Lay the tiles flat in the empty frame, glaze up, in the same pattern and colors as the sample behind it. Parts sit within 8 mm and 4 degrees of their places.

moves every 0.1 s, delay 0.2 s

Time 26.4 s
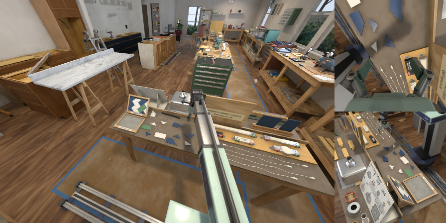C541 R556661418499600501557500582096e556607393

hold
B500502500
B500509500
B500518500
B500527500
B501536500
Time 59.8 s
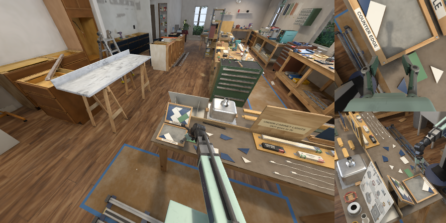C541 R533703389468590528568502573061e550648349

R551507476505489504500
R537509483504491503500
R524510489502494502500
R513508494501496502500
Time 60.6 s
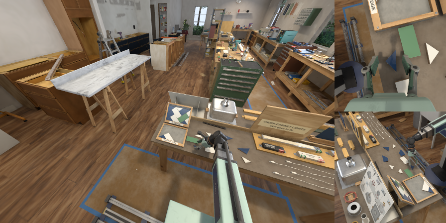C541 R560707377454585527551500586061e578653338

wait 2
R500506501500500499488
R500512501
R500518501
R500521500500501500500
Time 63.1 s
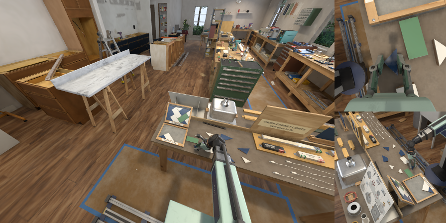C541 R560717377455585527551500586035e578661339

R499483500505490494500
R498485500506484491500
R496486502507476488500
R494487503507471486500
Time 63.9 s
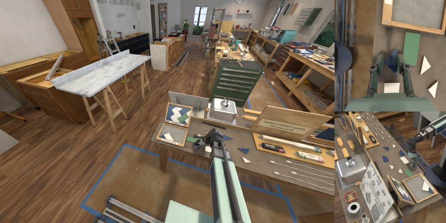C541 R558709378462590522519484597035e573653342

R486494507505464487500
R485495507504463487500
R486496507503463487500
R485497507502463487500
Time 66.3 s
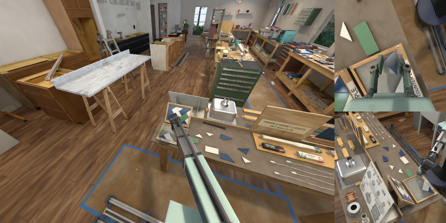C541 R528706392536592484439511422035e514649376

R492504504489481494500
R495504503492487496500
R497503502495492498500
hold
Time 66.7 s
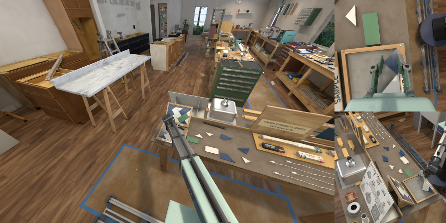C541 R524707394548586483463502407035e504653380

R500500500
hold
hold
hold
hold
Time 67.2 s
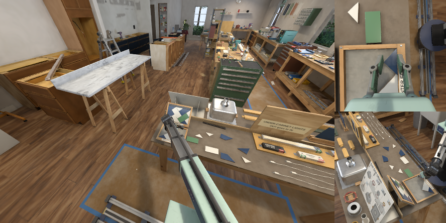C541 R524708394550585483468499405035e502655381

R500505500
R501510500500501499500
R501512500
R501510500
R500508500
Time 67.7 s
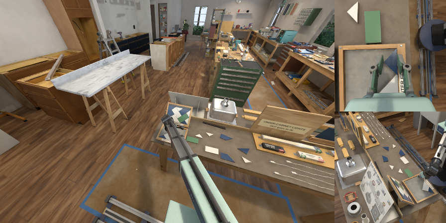C541 R524708394550585483468500405035e502656381

R500507500
R500507499
R500506497
hold
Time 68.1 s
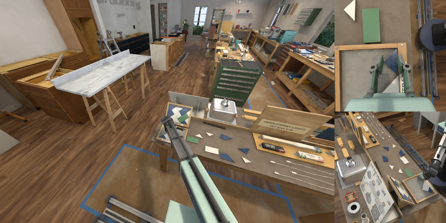C541 R524712394550585482467500406035e502659381

hold
hold
hold
R500500500500500500510
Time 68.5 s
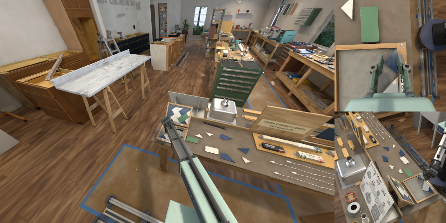C541 R524713394550585482467500406035e502660380

R500500500500500500509
hold
hold
hold
hold
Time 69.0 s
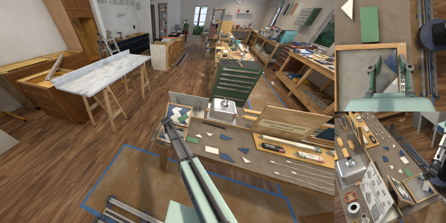C541 R524713394550585482467500406044e502660380

R501494501501499500505
R503487502502499499500
R513480505502499497500
R525477508502500495500
R541480514500501493500
R554485518499502491500
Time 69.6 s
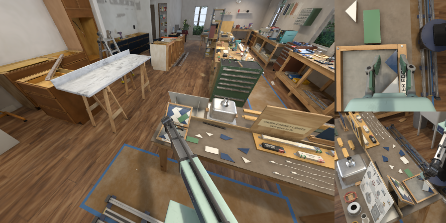C541 R525711394551585484468501405049e503657380

R564492522497503490500
R569496523496503489500
R569500523495503488500
R567502523494503488500
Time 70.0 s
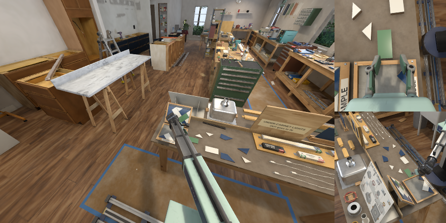C541 R541705400558580483467504406049e513655385

R559504520494503490500
R549506517494502491500
R536507512495502493500
R523508508496501495500
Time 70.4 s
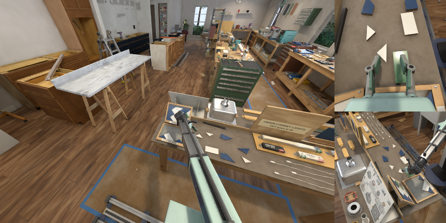C541 R560705406566572477464503407049e527660397

R513506504
hold
hold
hold
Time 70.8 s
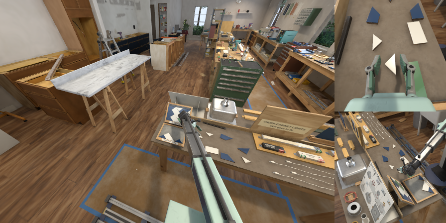C541 R572707410570565471462500407049e534665402

hold
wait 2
R500506501
R500512501
R500519501
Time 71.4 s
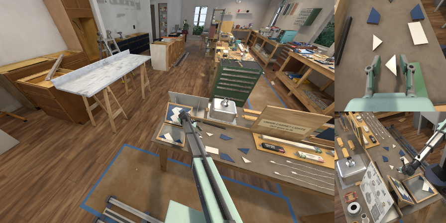C541 R573707410571565471462500407049e534665402

R500521501
R500519500
R500516500
R500510500
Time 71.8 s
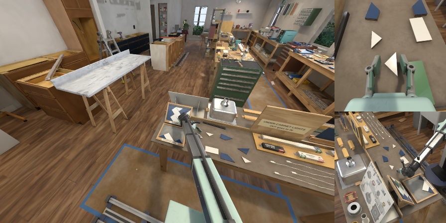C541 R573712410571565471462500407049e534670403

R500505500
hold
hold
R500500500500500500460
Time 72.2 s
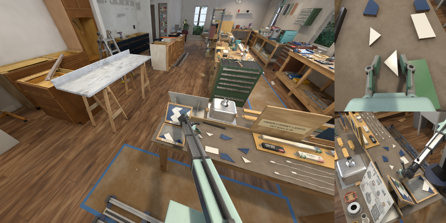C541 R573716410571565471462500407049e534673403

R500500500500500500460
R500500500500500500460
R500500500500500500460
hold
hold
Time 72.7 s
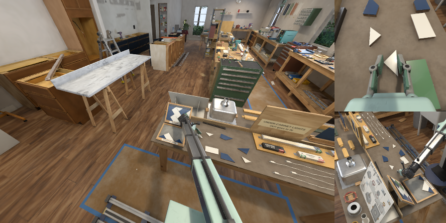C541 R573717411571565471462500407035e534673403

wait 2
R500493500501499500500
R499486500502497501500
R497479500504490503500
R492477498505483505500
R485478496505474506500
R477480494504469506500
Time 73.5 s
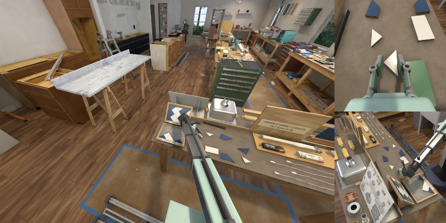C541 R573713411571566475465501406035e534669401

R471485492503465505500
R466489490502463503500
R464493489502462502500
R463496489502462501500
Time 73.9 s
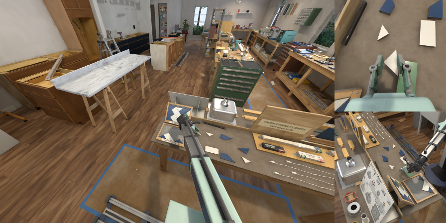C541 R566706409570571500496504400035e529661385

R462498489501462500500
R462500489501462499500
R461500488501462498500
R461501488502462497500
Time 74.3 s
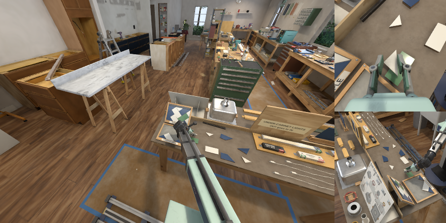C541 R555705406562572531538506408035e523658364

R461501487502462495500
R462503488502463494500
R465503489502467494500
R469505490502472495500
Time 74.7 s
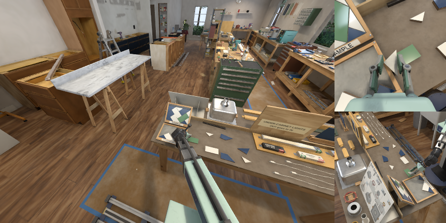C541 R542705402546569555573505432035e521659347

R477506493502479496500
R485506495501485497500
R492505497
R497503499500496499500
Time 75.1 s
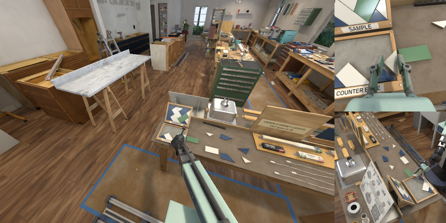C541 R531706398529565570592501461035e520661336

hold
R500500500
hold
hold
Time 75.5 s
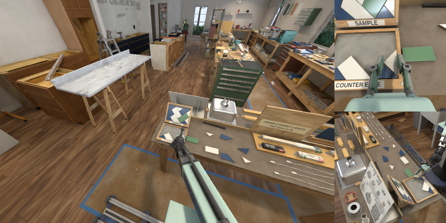C541 R529708398525565572595499468035e521663334

hold
R500505500
R500510500500500501500
R500512500
R500511500
R500509499
